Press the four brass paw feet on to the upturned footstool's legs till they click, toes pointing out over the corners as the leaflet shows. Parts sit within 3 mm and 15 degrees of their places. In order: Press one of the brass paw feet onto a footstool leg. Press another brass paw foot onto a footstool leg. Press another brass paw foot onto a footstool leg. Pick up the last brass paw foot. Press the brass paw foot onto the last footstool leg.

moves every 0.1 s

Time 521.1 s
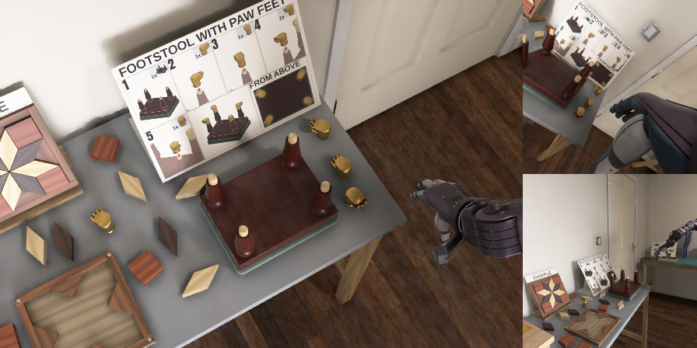C565 R573755350500600500464500593081t513490603i518589604m503590605r489590602l476588586e647693325

R499500499
hold
Ri501500500r500491501l500498501
Rm501500500r500464495l502480506
Ri502500500m502500500r502446473l505455497
Rr502455456l506448474
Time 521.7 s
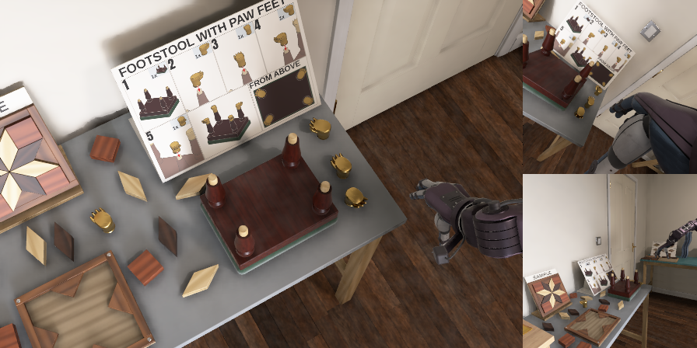C565 R572755350500600500464500593081t513490603i519589604m504590605r489555597l478567591e647693325

Rl504465460
hold
Rl500499486
Rr500500498l501500498
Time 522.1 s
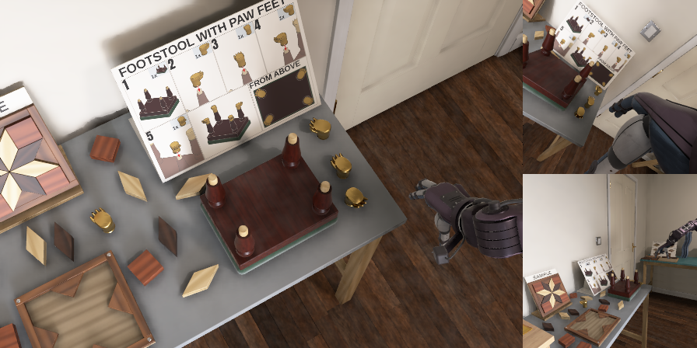C565 R572755350500600500464500593081t513489603i520589604m505590605r491533559l482532552e647693325

R499498499r500500498l501500498
R499494499e500494500
R499487499r500500498l500500499e500488500
R499481499l500500499e500481500
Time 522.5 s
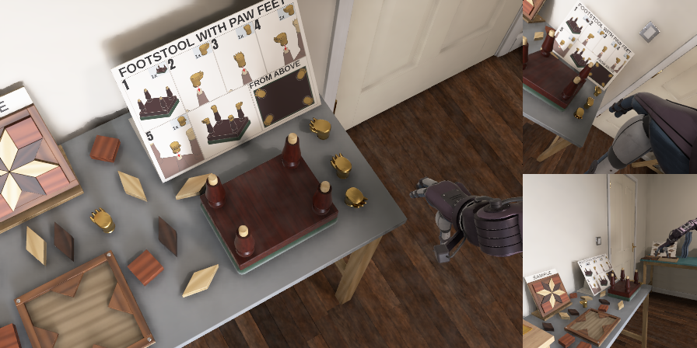C565 R572753350500600500464500593081t513489603i520589604m505590605r491533557l483532551e647691325

R499476499e501478500
R500472499r500500499e502476499
R500472499l500501500e502476499
R499474499r500501499e501476499
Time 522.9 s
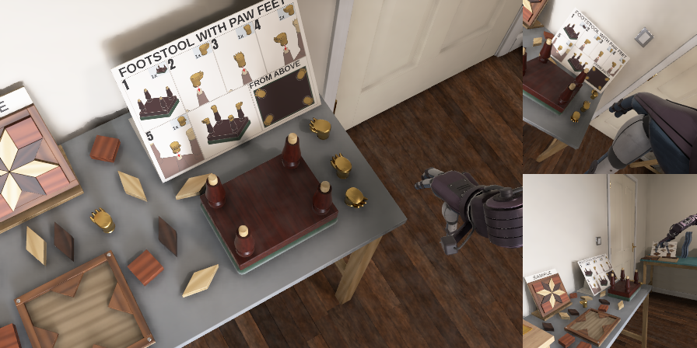C565 R573743350500600500464500593081t513489603i520589604m505590605r491533556l482532550e648682325

R499477499e500477500
R499478499e500477500
R499477499e500477500
R499476499e500477500
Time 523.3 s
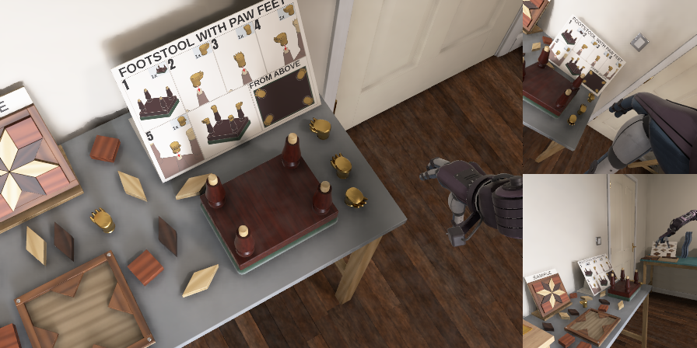C565 R573733350500600500464500593081t513489603i520589604m505590605r491534556l482533550e647672324

R499476499e500477500
R499478499e500478500
R499478499e500478500
R499478499e500478500
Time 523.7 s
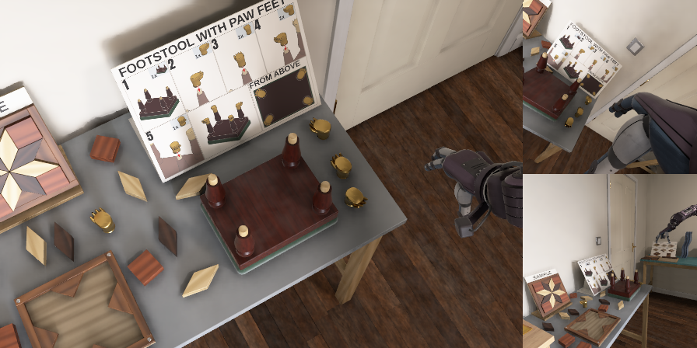C565 R573724350500600500464500593081t513489603i520589604m505590605r491534556l482533550e647663324

R499478499e500478500
R499478499e500478500
R499478499e500478500
R499478499e500478501
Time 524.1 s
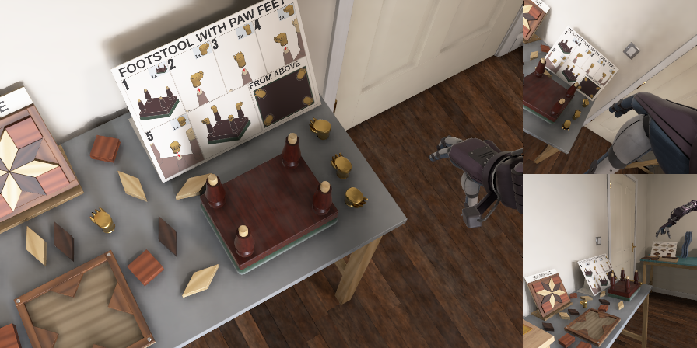C565 R572716350500600500464500593081t513489603i520589604m505590605r491534556l482533550e647655324

R499479499e500478501
R499482499e500479502
R499486499e500483501
Re500491501
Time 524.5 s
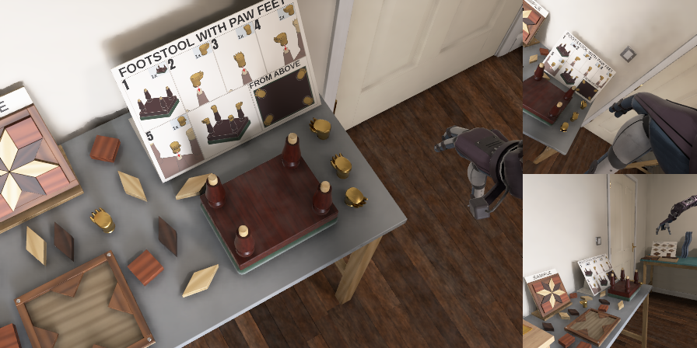C565 R572708350500600500464500593081t513489603i520589604m505590605r491534556l482533550e647646325

hold
hold
hold
hold
B502501500
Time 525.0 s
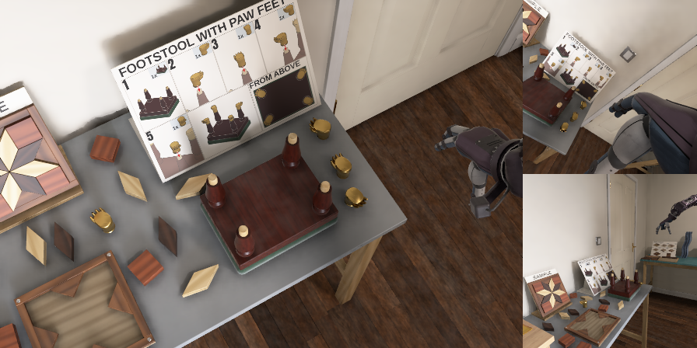C565 R572708350500600500464500593081t513489603i520589604m505590605r491534556l482533550e647646325

B509504502
B520509505
B533514507
B544519509
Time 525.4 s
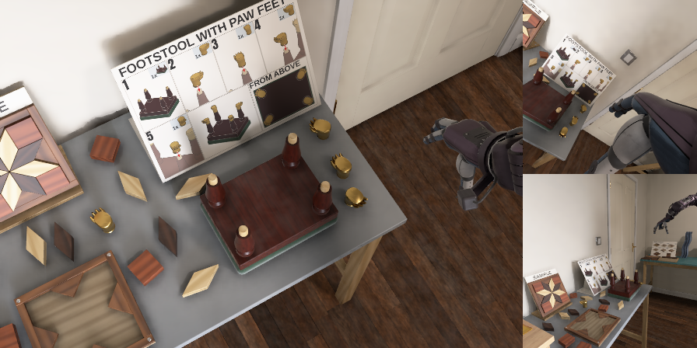C565 R566708354499600500463499593081t513489603i520589604m505590605r491534556l482533550e640646331

B552523511
B557526512
B559526513
B558526513
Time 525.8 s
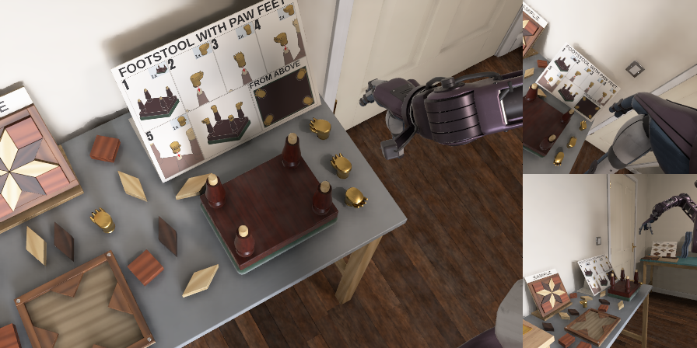C565 R543708372500600500459500591081t513489603i520589604m505590605r491534556l482533550e619646350

R501499498 B556524512
B550522510
B541518509
B531514507
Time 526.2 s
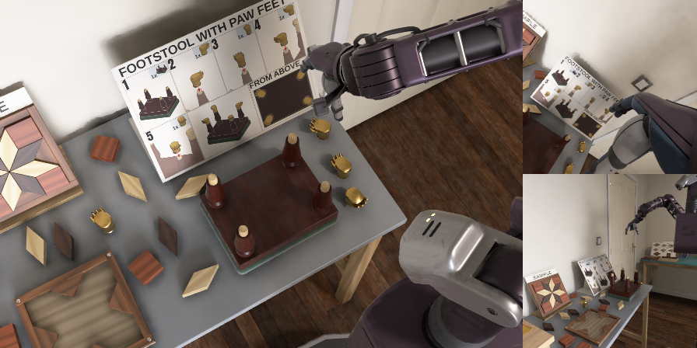C565 R522708387500600499457500590081t513489603i520589604m505590605r491534556l482533550e599646367

B519508504
hold
hold
hold
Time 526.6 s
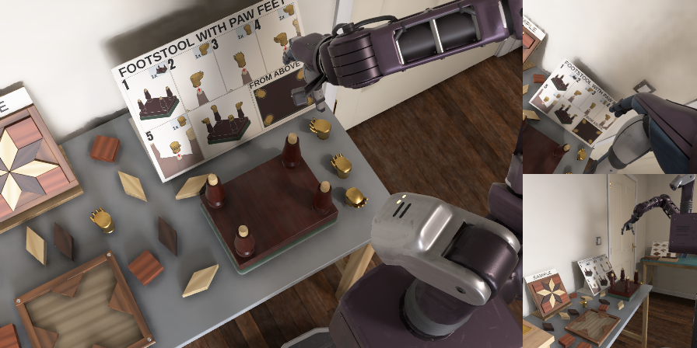C565 R518708389500600500456500590081t513489603i520589604m505590605r491534556l482533550e595646371

hold
hold
hold
hold
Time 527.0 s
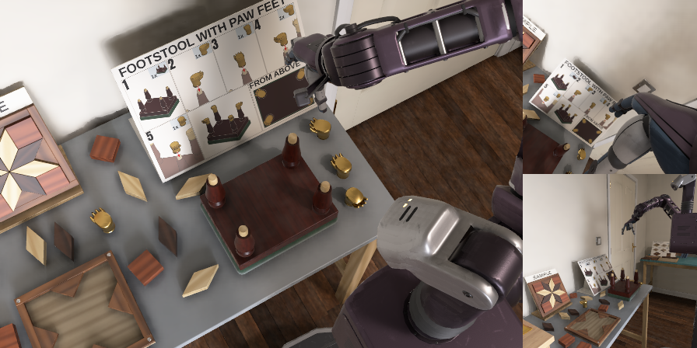C565 R518708389500600500456500590081t513489603i520589604m505590605r491534556l482533550e594646371

hold
R503515505500503500500t500502501i500498501m500498500
R505532512500506500500t500512501i500485501m500488500
R507547519500509500500i500486501
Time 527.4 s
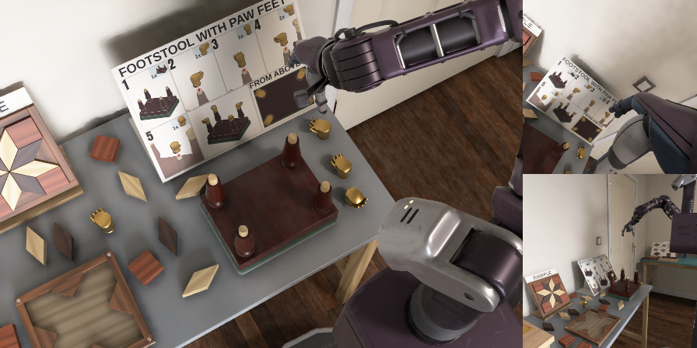C565 R519714391500600500459500591081t513493604i520585605m505586605r491534556l482533550e594648373

R508551522500510500500t500513501i500489500m500488500e495531524
R510553523500512500500t500506501i500501500m500497500e494536525
R510554522501513500500t501524499i499491500m500488499r500500498l500500498e492535522
R510553521501513500500t500507500i500496500m500496500r500500499l500500499e489532518
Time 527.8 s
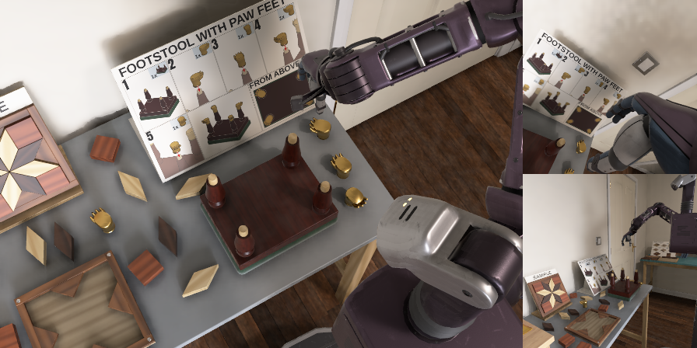C565 R523734401500600499474501597055t513507605i520575606m505575605r491534555l482533550e591661382

R509553521501513500500t501525496i499486499m500487498r500500498l500500498e488534517
R509552522501514500500t499490499i501503499m500502500r500500501l500500501e488534515
R509552522501514500500e491541515
R510553522500514500500i501507500m500506501e494545513
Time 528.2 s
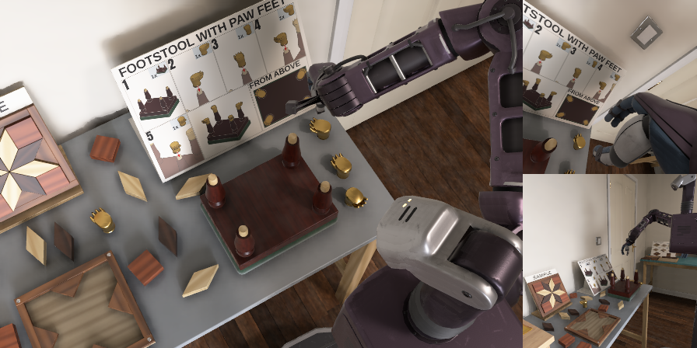C565 R527756410500600500492500600044t513513604i520570605m505570605r492534555l482533550e586675388

R510552521500514500500
R510553521501514500500
R509553522501514500500
R508553522501513500500
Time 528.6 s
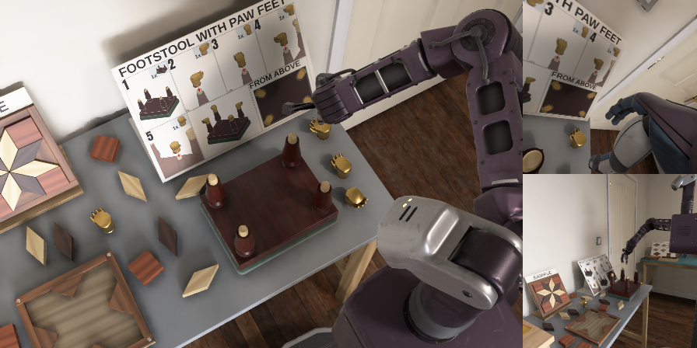C565 R531777419500600500512500599054t512506604i520573605m505572605r492534556l482533550e582692391

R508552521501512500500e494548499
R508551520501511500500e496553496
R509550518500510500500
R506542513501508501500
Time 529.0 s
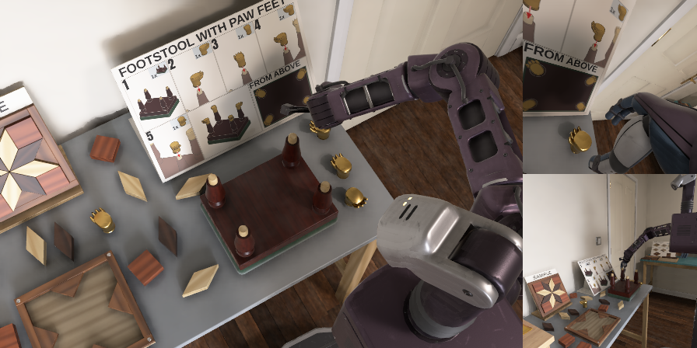C565 R534798427501600499527500596054t512506604i520573605m505572605r492534556l482533550e579712390

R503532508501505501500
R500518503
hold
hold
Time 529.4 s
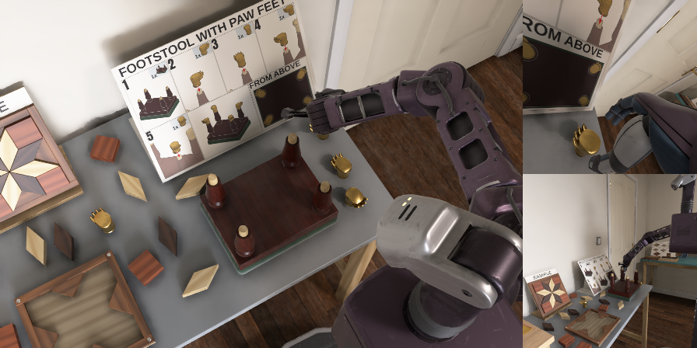C565 R535807430500600500531500595054t512506604i520573605m505572605r492534556l482533550e577719388

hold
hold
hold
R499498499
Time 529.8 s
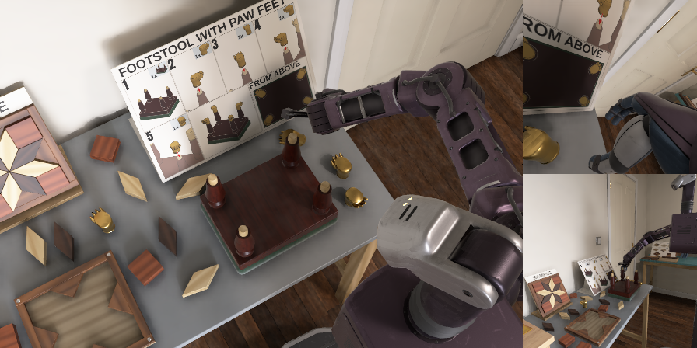C565 R535807430500600500531500595054t512506604i520573605m505572605r492534556l482533550e577719388

hold
hold
hold
R500489496500488500500
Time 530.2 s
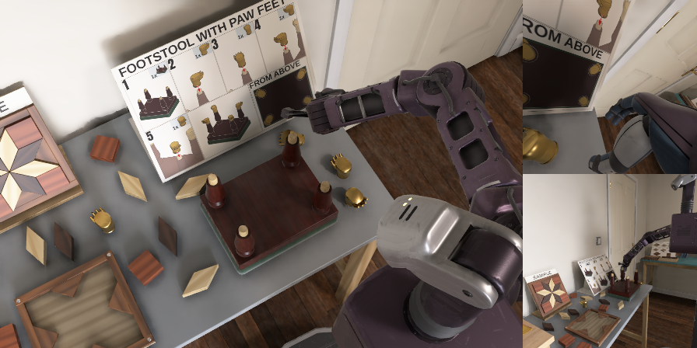C565 R535807430500600500530500595054t512506604i520573605m505572605r492534556l482533550e577719388

R501480493500475500500e533489504
R504478487500468500500e543485503
R507485482500467500500e538487501
R506491479500467500500e536490498
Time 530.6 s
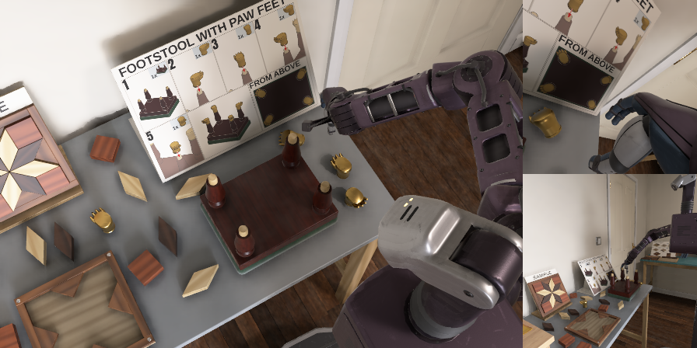C565 R537800425500600500488500599054t512506604i520573605m505572605r492534556l482533550e590713390

R505495478500467500500e536495495
R506497479500467500500
R507498479499467500500
R506499480499467500500e527496493
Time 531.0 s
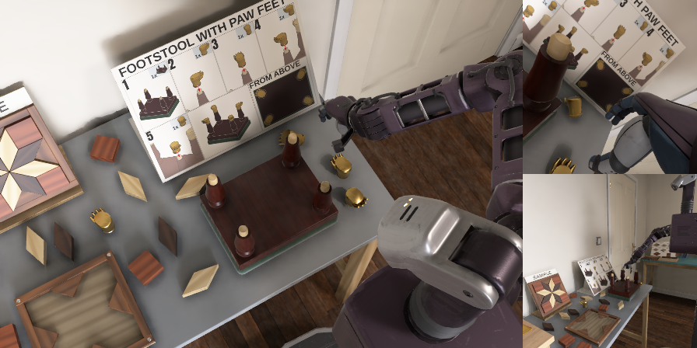C565 R540798417501600500446500584054t512506604i520573605m505572605r492534556l482533550e602711388

R506500480499466500500e522495494
R506502480500467501500e515494496
R506501481500467501500e508489499
R506502481500468500500e500487502
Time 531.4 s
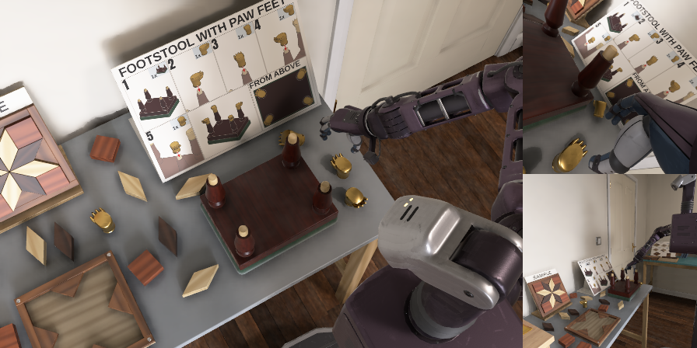C565 R542799409500600500414500551054t512506604i520573605m505572605r492534556l482533550e608709387

R506502481499468500500e494485504
R506502481499467500500
R505502482500468500500
R505502482500470500500e489492504
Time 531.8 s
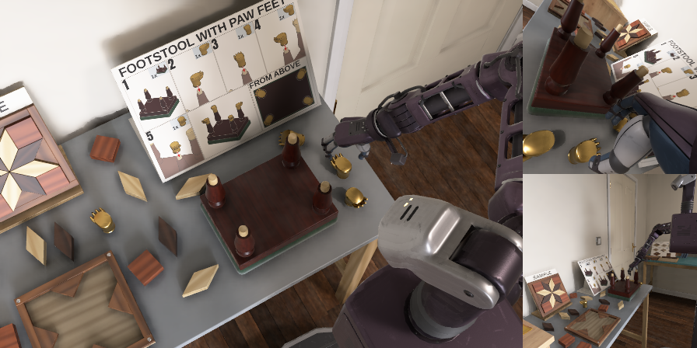C565 R545800402500600501400500509054t512506604i520573605m505572605r492534556l482533550e605703388

R505502482499472499500e494499502
R506503482499472499500e496501501
R506504481500470499500e495503501
R506505478500468500500e495507501
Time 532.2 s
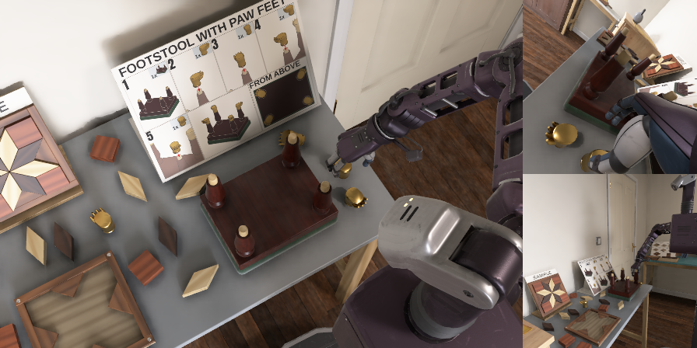C565 R547801395500600500405500469054t512506604i520573605m505572605r492534556l482533550e603703389

R507506477500467500500e497509500
R507509478500470500500e499514499
R505513482500476500500e499518498
R503513487500484500500e499516498
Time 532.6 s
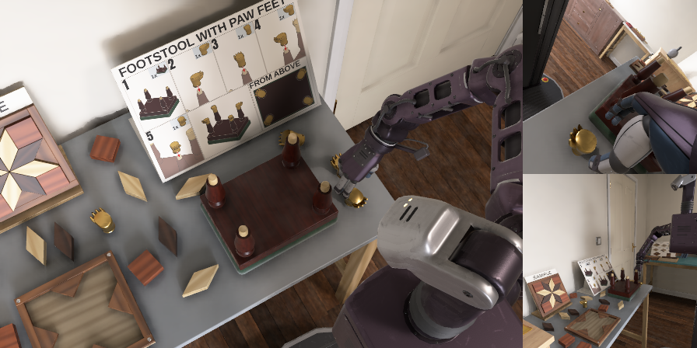C565 R550806387500600500423500436054t512506604i520573605m505572605r492534556l482533550e602708389

R501508493
R500502497
hold
hold
R499509499t501504500i500498500m500499500
